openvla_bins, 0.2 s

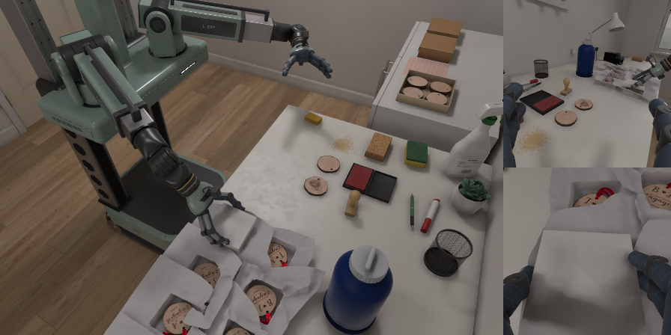R -57 156 933, 64 69 34, -40 68 -62, 98, tips 0 -61 145, 12 51 147, -12 56 146. L 187 -321 1164, 5 77 -64, -100 3 -5, 126, tips 0 75 145, 12 -74 147, -12 -74 147. Camera 846, -3 -69 -73

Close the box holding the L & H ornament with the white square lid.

128 131 132 128 128 128 166 128 128 128 128 128 128 128 128 128 128 128 128 128 128 128 255 128 128 128 128 128 128 128 128 128
